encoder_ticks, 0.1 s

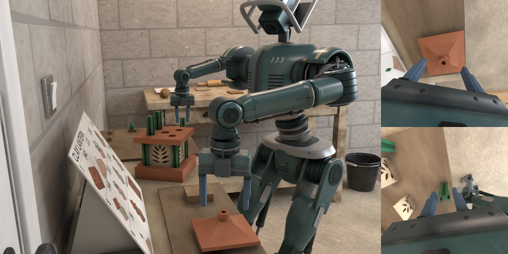R joints 87 134 -100 129 83 -79 -70, 145 -511 74, 1 -1 -100, -92 40 -2, 38. L joints 94 41 -102 58 -83 83 -120, 589 351 103, 1 0 -100, -68 73 -1, 84. Torso joints 397. Base. Camera 1089 965 479, -54 -81 -24, -83 56 -3
3036,3568,913,3517,2996,1154,1249,38,3113,2515,888,2713,1109,2989,681,84,397,0,0,2048

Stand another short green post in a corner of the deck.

3035,3567,906,3517,2991,1160,1250,38,3114,2515,888,2714,1109,2990,681,84,397,0,0,2048
